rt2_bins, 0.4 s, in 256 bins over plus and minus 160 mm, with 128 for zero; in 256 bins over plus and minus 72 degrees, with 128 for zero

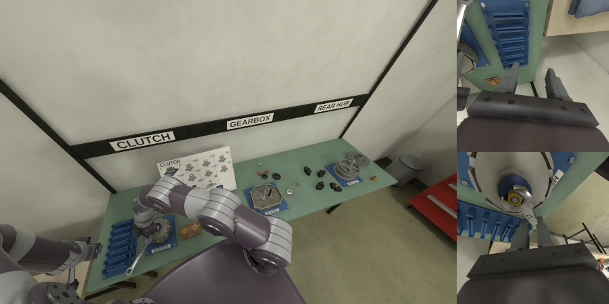R 370 211 92, -22 30 -93, -86 -51 4, 19. L 383 377 206, 41 24 -88, 27 89 36, 54. Base. Camera 10 -36 897, 62 -32 -72, -47 -88 0

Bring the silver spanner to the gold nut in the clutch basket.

0 125 125 128 128 128 137 255 128 128 128 128 128 128 108 128 128 128
